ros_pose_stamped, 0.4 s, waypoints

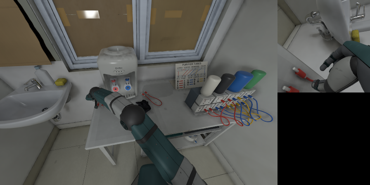R 486 662 817, 50 1 -87, -3 100 0, 15, tips 15 26 124, 15 68 126, 6 43 74. Base. Camera 22 190 1397, 73 15 -66, 20 -98 0
pose: {position: {x: 0.4857, y: 0.6624, z: 0.8165}, orientation: {x: -0.014, y: 0.966, z: 0.004, w: 0.258}}
gripper: {position: 0.0148}
thumb: {thumb_x: 0.0152, thumb_y: 0.0257, thumb_z: 0.1244}
index: {index_x: 0.0154, index_y: 0.0675, index_z: 0.1255}
middle: {middle_x: 0.0061, middle_y: 0.0434, middle_z: 0.0742}
base: {forward: 0.0000, left: 0.0000, turn_left: 0.000}

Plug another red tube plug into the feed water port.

pose: {position: {x: 0.4870, y: 0.6626, z: 0.7602}, orientation: {x: -0.014, y: 0.966, z: 0.003, w: 0.258}}
gripper: {position: 0.0154}
thumb: {thumb_x: 0.0152, thumb_y: 0.0251, thumb_z: 0.1240}
index: {index_x: 0.0153, index_y: 0.0678, index_z: 0.1254}
middle: {middle_x: 0.0060, middle_y: 0.0437, middle_z: 0.0740}
base: {forward: -0.0001, left: 0.0000, turn_left: 0.000}
